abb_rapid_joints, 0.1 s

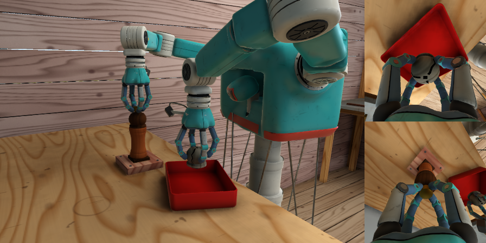R joints 101 23 -77 71 -79 89 144, 490 1 192, 0 1 -100, -24 97 1, 19, tips 0 -15 122, 18 0 123, 0 17 123, -14 0 123. L joints 99 64 -100 128 -86 66 -9, 356 211 102, 0 1 -100, 0 -100 -1, 50, tips 0 33 122, 33 0 123, 0 -31 123, -31 0 123. Torso joints 426. Camera 572 834 349, -26 -94 -24, -96 27 1
T_ROB_R: MoveAbsJ [101.0,22.9,-77.4,70.9,-78.7,89.2,144.1], vmax, fine, tool0;
T_ROB_R: g_MoveTo 18.9;
T_ROB_R: Set_thumb [0.0,-15.4,122.5];
T_ROB_R: Set_index [17.9,0.0,122.6];
T_ROB_R: Set_middle [0.0,16.9,122.6];
T_ROB_R: Set_ring [-14.5,0.0,122.8];
T_ROB_L: MoveAbsJ [99.3,64.1,-100.4,128.1,-86.4,66.4,-9.4], vmax, fine, tool0;
T_ROB_L: g_MoveTo 50.4;
T_ROB_L: Set_thumb [0.0,32.9,122.4];
T_ROB_L: Set_index [32.6,0.0,122.8];
T_ROB_L: Set_middle [0.0,-30.9,122.8];
T_ROB_L: Set_ring [-31.2,0.0,123.0];
Set_torso [426.4];

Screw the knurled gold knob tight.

T_ROB_R: MoveAbsJ [101.7,23.0,-78.4,70.5,-77.5,88.5,164.1], vmax, fine, tool0;
T_ROB_R: g_MoveTo 5.1;
T_ROB_R: Set_thumb [0.0,-13.4,121.4];
T_ROB_R: Set_index [13.9,0.0,121.6];
T_ROB_R: Set_middle [0.0,12.9,121.6];
T_ROB_R: Set_ring [-10.5,0.0,121.8];
T_ROB_L: g_MoveTo 35.7;
T_ROB_L: Set_thumb [0.0,16.7,116.7];
T_ROB_L: Set_index [8.6,-8.0,113.8];
T_ROB_L: Set_middle [0.0,-6.9,113.8];
T_ROB_L: Set_ring [-9.2,-7.0,115.0];
